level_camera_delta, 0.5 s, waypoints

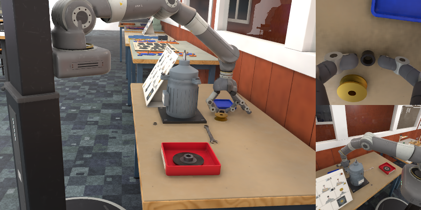R 334 478 1412, -1 100 -1, 99 1 11, 30, tips 0 -28 158, 30 124 157, 0 26 160, -30 125 156. Base. Camera 488, 1 31 95, 100 -4 0

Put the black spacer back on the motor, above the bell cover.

R500505500500500500491t500507500i500500500m500492500r500500500 B500500500
